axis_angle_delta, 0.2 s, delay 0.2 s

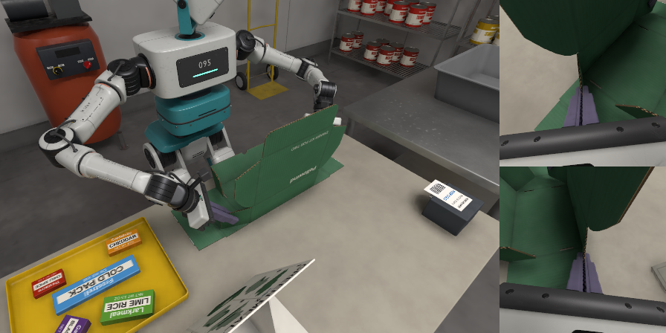R 539 -193 50, 18 65 -74, 92 -37 -11, 2. L 527 191 53, 40 -50 -77, -72 -69 7, 2. Base. Camera 999 -524 734, -58 49 -65, 64 76 1

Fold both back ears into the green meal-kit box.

right position: -1.2 0.5 0.2; rotation: -0.13 0.03 -0.99 12.5; gripper: 0.0
left position: -1.8 -2.6 0.0; rotation: 0.11 0.02 0.99 28.9; gripper: 0.0
base: 0.0 0.0 0.0
